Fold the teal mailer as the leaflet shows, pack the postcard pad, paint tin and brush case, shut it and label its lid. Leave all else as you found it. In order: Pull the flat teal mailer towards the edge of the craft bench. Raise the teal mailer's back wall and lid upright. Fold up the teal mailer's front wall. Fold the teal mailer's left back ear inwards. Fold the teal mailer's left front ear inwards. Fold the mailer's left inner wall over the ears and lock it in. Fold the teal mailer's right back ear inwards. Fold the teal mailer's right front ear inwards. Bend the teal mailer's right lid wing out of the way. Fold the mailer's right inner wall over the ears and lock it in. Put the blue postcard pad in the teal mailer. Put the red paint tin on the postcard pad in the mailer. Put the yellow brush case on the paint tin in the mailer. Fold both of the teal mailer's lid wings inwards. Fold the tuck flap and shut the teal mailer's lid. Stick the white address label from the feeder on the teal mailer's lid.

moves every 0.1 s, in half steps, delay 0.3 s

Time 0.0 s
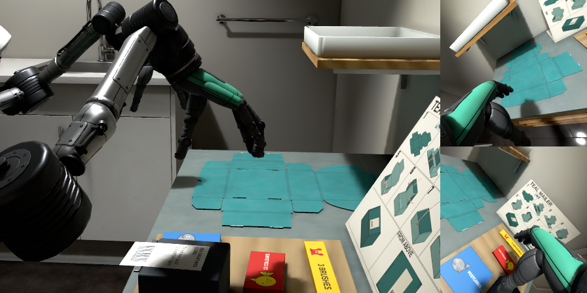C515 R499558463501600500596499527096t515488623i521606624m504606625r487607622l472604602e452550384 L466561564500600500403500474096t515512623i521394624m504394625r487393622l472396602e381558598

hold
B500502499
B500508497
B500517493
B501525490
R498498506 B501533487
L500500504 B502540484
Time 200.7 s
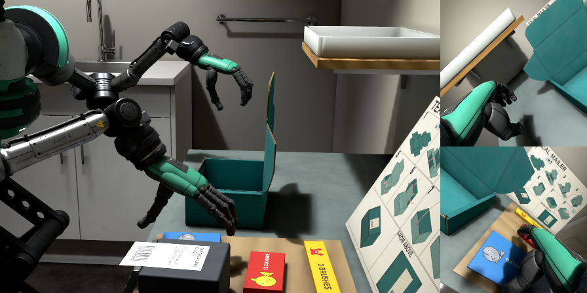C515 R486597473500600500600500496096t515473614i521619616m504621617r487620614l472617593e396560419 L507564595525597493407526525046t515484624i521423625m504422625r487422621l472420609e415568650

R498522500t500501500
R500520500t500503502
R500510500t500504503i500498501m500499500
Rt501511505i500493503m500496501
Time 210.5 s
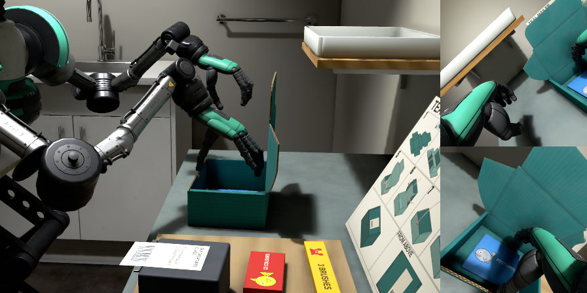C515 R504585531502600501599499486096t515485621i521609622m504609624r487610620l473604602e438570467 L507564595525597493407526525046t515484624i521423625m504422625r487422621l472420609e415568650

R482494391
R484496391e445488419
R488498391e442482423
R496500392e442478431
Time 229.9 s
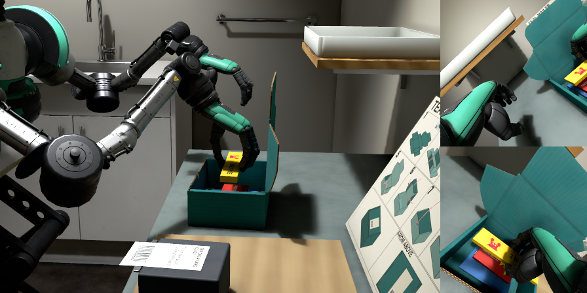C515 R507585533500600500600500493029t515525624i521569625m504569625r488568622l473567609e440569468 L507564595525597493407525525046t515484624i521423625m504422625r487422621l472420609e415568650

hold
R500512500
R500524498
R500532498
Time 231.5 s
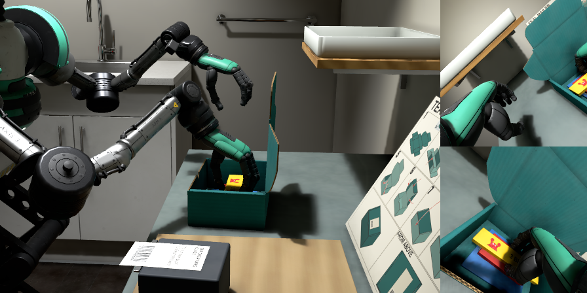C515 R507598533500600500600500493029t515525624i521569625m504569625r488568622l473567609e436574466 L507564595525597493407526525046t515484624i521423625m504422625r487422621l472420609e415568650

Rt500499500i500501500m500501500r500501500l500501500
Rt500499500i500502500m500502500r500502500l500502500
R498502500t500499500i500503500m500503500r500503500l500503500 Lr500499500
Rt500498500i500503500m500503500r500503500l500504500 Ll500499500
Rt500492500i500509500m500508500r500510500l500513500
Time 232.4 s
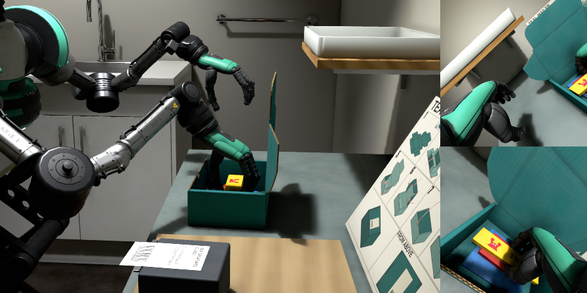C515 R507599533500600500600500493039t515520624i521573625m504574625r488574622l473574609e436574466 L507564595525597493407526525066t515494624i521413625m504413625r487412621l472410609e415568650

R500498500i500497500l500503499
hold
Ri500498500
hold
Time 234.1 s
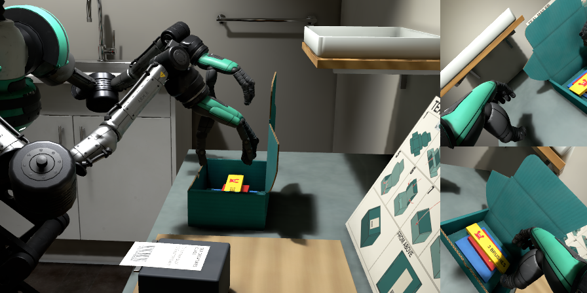C515 R502577519503600501597497524071t515504624i521590625m504589625r488590622l473592608e432567449 L507564595525597493407526525066t515494624i521413625m504413625r487412621l472410609e415568650

R491474419508442492500 L506498496488500501500
R494476426510442493500 L518500493468498506500
R500478434512442493500 L527504490453496509500
R508480438516442495500 L531504488447496511500
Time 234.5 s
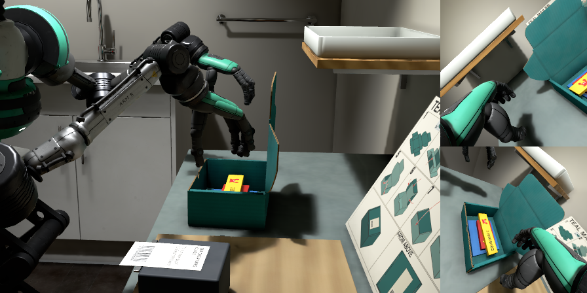C515 R499571501507600506576491564071t515504624i521590625m504589625r488590622l473592608e421563434 L507564595525597493407526525066t515494624i521413625m504413625r487412621l472410609e415568650

R515482443518442495500 L531504488447496509500
R521484445518442495500 L529504488447496509500
R527488455518442493500 L529504486447496509500
R532492470517444491500 L529506486447496509500
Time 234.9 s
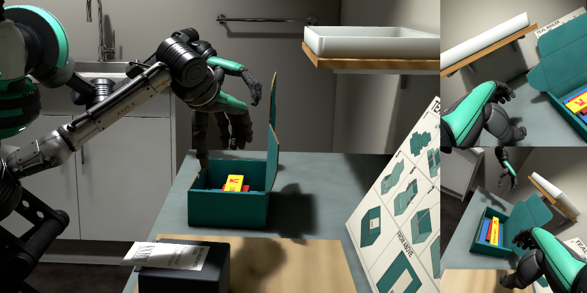C515 R499566487507598518542480589071t515504624i521590625m504589625r488590622l473592608e418561430 L511565592519592465405526515066t515494624i521413625m504413625r487412621l472410609e416573645

R535496484513448481500 L529506486447496509500
R535498492510452469500 L527508486447498511500
R532502498508458460500 L527506486447498509500
R530502502507464452500 L527506484449496509500
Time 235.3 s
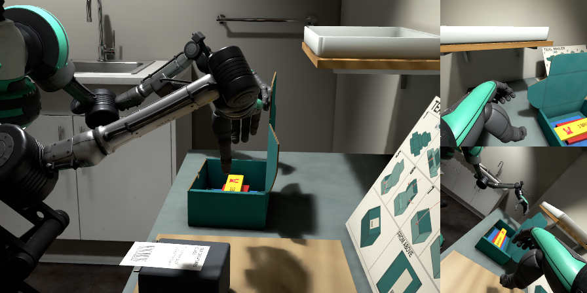C515 R504563477501594534501466594071t515504624i521590625m504589625r488590622l473592608e430556438 L518565588514573433403522503066t515494624i521413625m504413625r487412621l472410609e417579638

R530502506507470448500 L527508482449496511500
R528502508507476444500 L527508482447496511500
R527504512507478444500 L527508482447496509500
R525506515505480442500 L527508480449496509500
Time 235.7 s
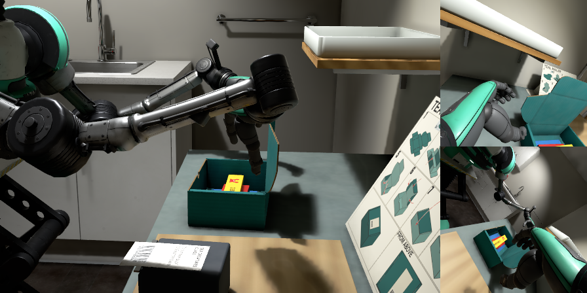C515 R512563477514589543462464585071t515504624i521590625m504589625r488590622l473592608e439549447 L524565584511543410401514494066t515494624i521413625m504413625r487412621l472410609e418585629

R527506522507484442500 L521506483459496508500
R527506524507486442500
R521504519507490454500 L502500498
R509500511503494476500 L500500502500500500500
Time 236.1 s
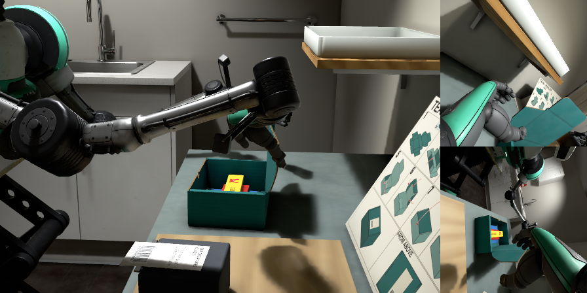C515 R519564481543573554434485574071t515504624i521590625m504589625r488590622l473592608e439553448 L530566579512503401401501488066t515494624i521413625m504413625r487412621l472410609e420591616

hold
hold
hold
hold
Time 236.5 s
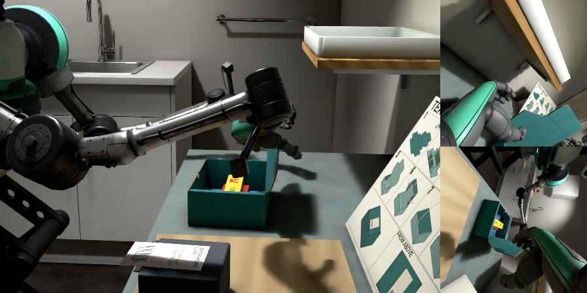C515 R524564484557557559428500569071t515504624i521590625m504589625r488590622l473592608e438556448 L531566579512498401401500488066t515494624i521413625m504413625r487412621l472410609e420591615

L498498500
L498496500
hold
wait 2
Le497498516
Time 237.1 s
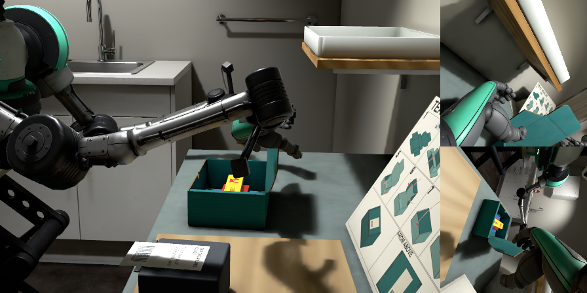C515 R524564484556557559428500569071t515504624i521590625m504589625r488590622l473592608e438556448 L531565579512498401401500488066t515494624i521413625m504413625r487412621l472410609e420591615

Re496498492 L500498502e493488546
Le490478566
Le492470568
Le494466564
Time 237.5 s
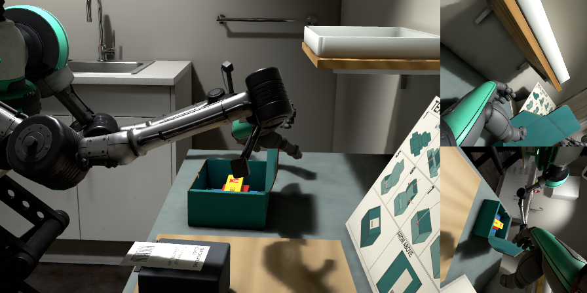C515 R524564484556557559427500569071t515504624i521590625m504589625r488590622l473592608e438556447 L531565579512498401401500488066t515494624i521413625m504413625r487412621l472410609e420590619

L500500502e497464560
Le499462554
Le499460548
R500498504t500504500i500496500m500497500r500498500l500495501 L498498498500498500500t500495500i500504500m500503500r500503500l500504500e500462538
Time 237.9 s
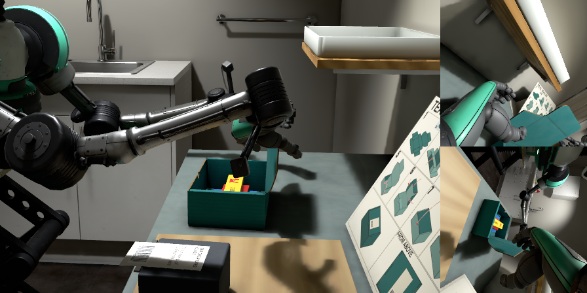C515 R524564484556557559428500569071t515504624i521590625m504589625r488590622l473592608e438555447 L531565579512498401401500488066t515494624i521413625m504413625r487412621l472410609e419583633

R497504520t500506500i500494500m500495500r500496500l500492501 L499502482496496500500t500493500i500506500m500505500r500505500l500506500e499484514
R496510538t500506500i500494500m500495500 L498506462492496498500i500506500r500505500l500506500e501508490
R493510548t500506500i500494500m500495500r500496500l499495500 L495508450t500495500i500506500m500505500r500505500l500506500e503518480
R493506548t500505500i500494500m500495500r500496500l499496500 L495504452496500500500t500496500i500505500m500505500r500505500l500506500e505514482
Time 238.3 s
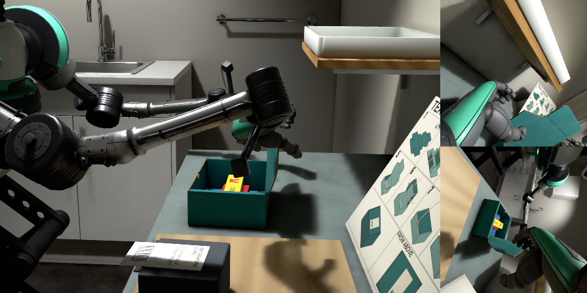C515 R523564486557557559428500569065t515507624i521586625m504587625r488588622l473587609e437556447 L531565577514497401401500486060t515490624i521416625m504415625r487415621l472414609e419576640

R494504532t500505500i500494500m500495500r500495500l500495500 L496500470t500496500i500505500m500505500r500505500l500506500
Rt499504500i500495500m500495500r500495500l500495500 Lt500496500i500505500m500505500r500505500l500506500
Rt499504500i500495500m500495500r500495500l500495500 Lt500496500i500504500m500505500r500505500l500506500
R500498500500502500500t500504500i500496500m500495500r500495500l500495500 L500500500t500496500i500504500m500505500r500505500l500506500
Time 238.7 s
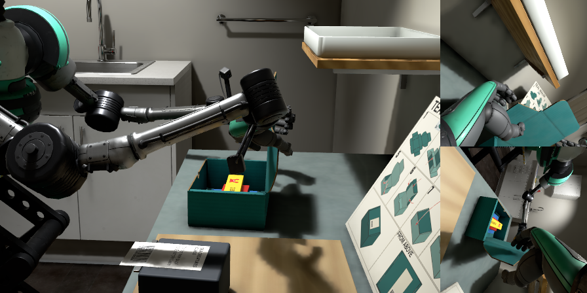C515 R522566495557557559428500569053t516513624i521580625m504582625r488584622l472581609e437559449 L530566569514493401401500486049t515485624i521422625m504420625r487420622l472421609e419579637

R496498498t500504500i500496500m500495500r500495500l500495500 Li500504500m500505500r500505500l500505500
R494500498500504500500t500504500i500496500m500495500r500494500l500495500 Lt500496500i500504500m500505500r500505500l500505500
R492500498500506500500t500504500i500496500m500495500r500494499l500495500 Li500504500m500505500r500505500l500505500
R492500496500506500500t500504500i500496500m500495500r500494499l500495500 Lt500496500i500504500m500504500r500505500l500505500
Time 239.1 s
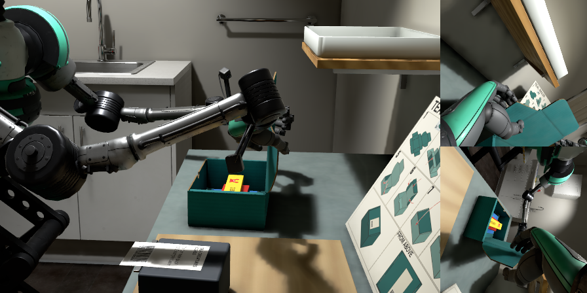C515 R522566495557557559428500570041t515518624i521573625m504575625r488577622l473574609e436560449 L530566568514493401401500486038t515480624i521428625m504427625r487427622l472429609e419579637

R492498496500506500500t500504500i500496500m500495500r500494500l500495500 Lt500497500i500504500m500505500r500505500l500505500
R490500497500506500500t500504500i500496500m500495500l500495500 L500498502500498500500t500496500i500504500m500505500r500505500l500505500
R488500497500508500500t500504500i500496500m500495500r500496500l500495500 L500498502500496500500t500496500i500504500m500505500r500505500l500505500
R488500499500510500500t500499500i500496500m500495500r500495500l500495500 L496500500500492500500t500496500i500504500m500505500r500505500l500505500
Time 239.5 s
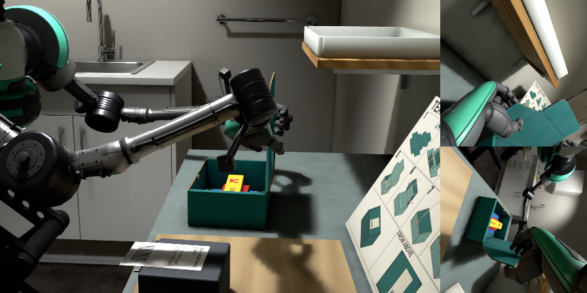C515 R521566494560557556431500573031t515522624i521568625m504568625r488569621l473568609e434562447 L530566568514493401401500486029t515476624i521433625m504433625r487433622l473435609e419579637

R486498503500514502500i500496500m500495500r500495500l500495500 L492500500500486500500t500496500i500504500m500505500r500505500l500505500
R486498505498520506500i500496500m500495500r500495500l500495500 L488498497502482500500t500496500i500504500m500505500r500505500l500505500
R487496509496528508500i500496500m500495500r500501500l500495500 L486494493502476500500t500496500i500504500m500505500r500505500l500505500
R487494513494532508500i500496500m500495500l500495500 L483490489502470498500t500496500i500504500m500505500r500505500l500499500e508418565
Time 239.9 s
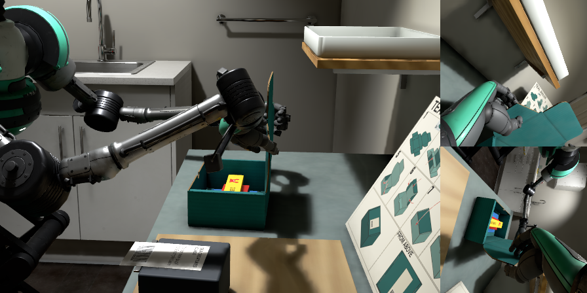C515 R519566494563558552436500577026t514523624i521564625m504563625r488565622l473562609e431565445 L530566568518493402402500481020t515473624i521437625m504439625r487439622l472441609e418579638

R485494519495534510500i500496500m500495500l500495500 L477492489500464498500t500496500i500504500m500505500r500505500l500499500e519408557
R485494525495536512500i500496500m500495500 L477498491500460500500t500496500i500504500m500505500r500505500
R486494527495538512500i500496500m500501500 L477502483500460502500t500496500i500504500m500504500
R488494529497538512500i500496500m500501500 L475502475500462502500t500496500i500505500r500501500
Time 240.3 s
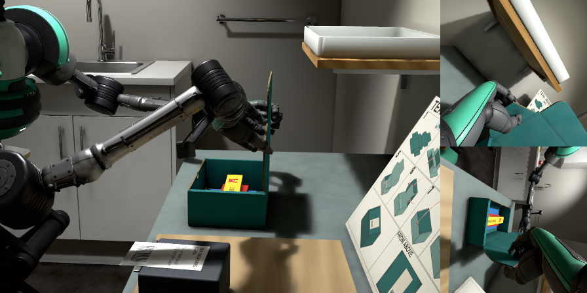C515 R516565496569564533456500590023t514519625i521559625m504556625r488565622l473555609e424568440 L527565566540494409408501460008t515467624i521443625m504446625r487446622l472442609e418565650

R488494533499536512500i500495500 L476500467500462500500t499500500i500502500m500501500r500501499
R488498535499534510500i500495500 L476500463500462500500t500494498i500502498m500502498r501503499l501502499
R490500535499534510500t501512499i500498499m500498499r500499499l500499500 L478500461500464500500t501488496i499505498m500504498r501504498
R492502534499534510500t502518497i500497497m500497498r500498499 L478502463500468500500t502484494i499506497m500506497
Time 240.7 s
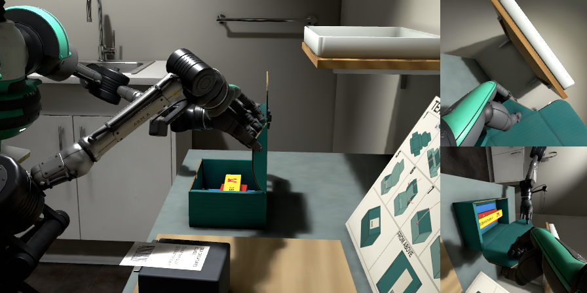C515 R514564501570571512483500599022t515518625i521554625m504556625r488565622l473553609e422569439 L523565563565494424424500435002t515464624i521447626m504448626r487447622l472442610e422564648

R490504531499530510500t502523495i499495497m500495498 L478504465498480500500t501487495i499507497r501505498l500501500
R486508527502524506500 L476508471496492498500t501488496i500508497m501508496
R477514521500514496500t501514496i500496499m500496499l500498500 L471516480496498496500
R465522512497504486500t501512497i500495499m500497500l498498500 L467524490494502496500
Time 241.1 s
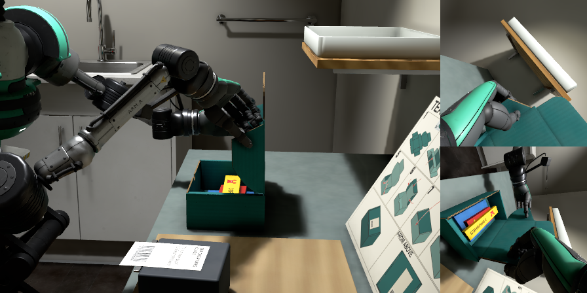C515 R512564507567575497505500600011t515526624i521550623m504554624r488564621l473552609e424569440 L519565559580495440440501420000t516460623i521447625m504447626r487447622l473443609e425571641

R462528506497500482500t502513497m500497500l496499501 L466530494494502496500i499506497
R462534504497500484500t503514496i499493498m500497500 L466536496494502496500
R468536504497500484500t504516496i499492498m500497500l495501501 L470542498496502498500i499504498r501507497
R472538504497498484500i499491497m500497500l494502501 L472546500496502498500
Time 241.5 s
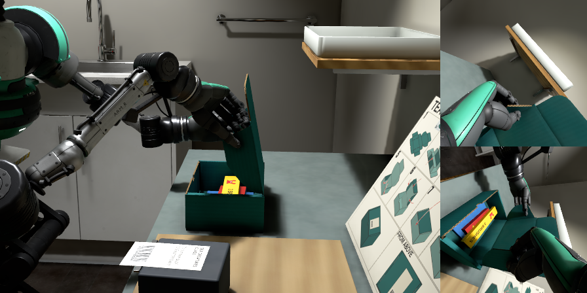C515 R505568510572569490514500599002t514532623i521548624m504549623r488563621l475549609e418572438 L512568557581489442442501419000t516462624i521449624m504447626r488446623l472443609e423575638

R476540505497498486500t505517495i500491496l493503501 L476546501496502500500
R478540505497498488500i500490496m501498500l500499500 L478546499496502500500t499485494i500506498m500508497r500506497l500501500
R484536503499500490500 L482542497
R488532501498500494500t506517495 L488536495498504502500
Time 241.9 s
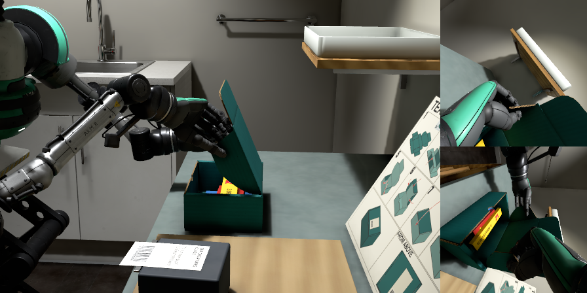C515 R500572510580559489514500599000t513533623i520547625m504546623r488563621l471550610e410575435 L507572558580484443442501418000t518462624i521449624m504446626r488444623l473443609e420577639

Rm500499499 L492528496
R498518502
Rt509519495i498493497
hold
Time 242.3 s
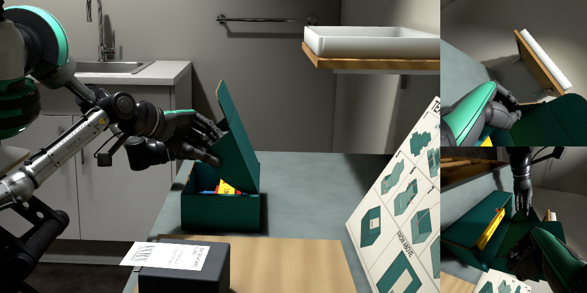C515 R497576510585552488514499599000t512531624i522545624m505545624r488563621l472549609e403578433 L505576559580481443442502419000t518461623i522447625m504444628r487442624l473444609e418578639

Lt499490496i499506498m500507496r501505498
R498510502 L496514496500502504500t500497499i500502499m500503499r500502499
R498506500500500502500 L496508498t500501500i500499500m500499500r500499500l500499500
R498500500500500500500t508518494m500500501 L498502500500500502500t500502500r500499500l500498500
R498498500 L500492500t500502500i500499500m500499500r500499500l500497500
R502494500500500506500 L494482496500498502500t500503500i500498499m500498499r500498499l500497500
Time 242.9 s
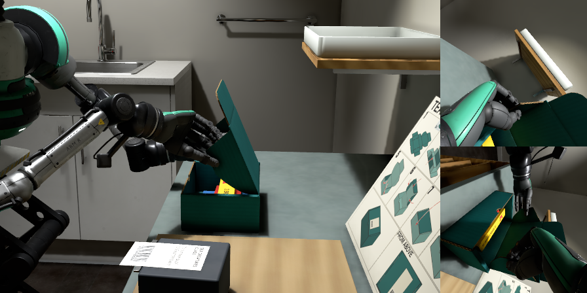C515 R497576510585552488514499599000t514532624i520546624m505545623r488563621l472548609e402578433 L505577559580481443442502419000t518461623i522447625m504444628r487442624l473444609e417579639

R508492498499500512500 L488474491500496506500t499506500i500494499m500493499r500494499l500494500
R510490499501500516500i499491496m500499499 L493474488502492506500t498510501i500488500m501488498r501493499l500492500
R510492499501500516500 L501478486502492506500t498508501i500488500m500490497r501493499l500494500
R510492499501500514500 L503480486502490504500i499492500m500497498r501494498l501495500
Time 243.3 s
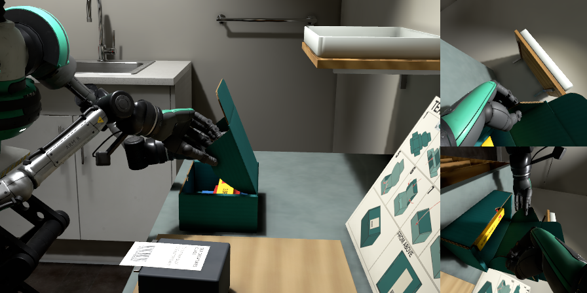C515 R497575510584553488514499599000t516533624i520547624m505546625r488563621l472548609e403577433 L504575559581482443443501418006t518463623i522444625m504441628r487439624l473441609e417579640

R510490499501500514500 L501482484502490502500i499499500m500502499r500498498l502496500
R510492501501500512500 L499484480502492502500m500503500r500502499
R508494500499500510500 L499488478502492504500i500502501l503500499e518508471
R506496500500500508500 L499490478502490504500m500503499r500504500
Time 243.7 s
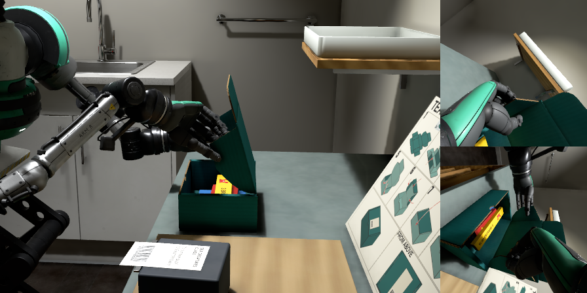C515 R498573510578561489514500599000t516533624i520547624m504546624r488563621l472548609e409575434 L503571557585487448448500415026t516472624i522432625m504430625r488430622l471431609e419580637

R504496500502498506500t504514496 L499492476502490504500i500502500r500504500l500502500
Rt504515495i500489496m500498499 L499496478502494502500m500504499r500504500
R500500500500500500500t503515495 L501496482500496500500r500504500
Rt503517494i500487494m500497499 L501498490i499502500
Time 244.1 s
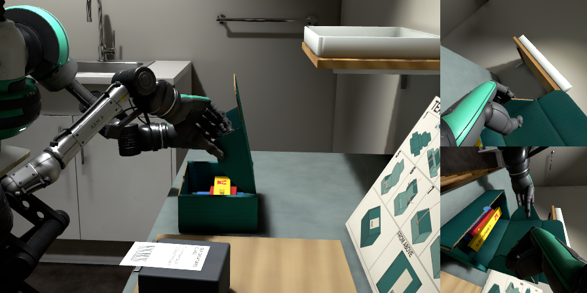C515 R500572510573567489514501599000t517533624i519548625m505546624r488563621l472548609e413574436 L503568554588490454454500411026t516473624i521432626m504432626r488431622l473429609e422582631

Lm500503500
hold
Rt503519494i501491496 Lr500502499
Li500501499
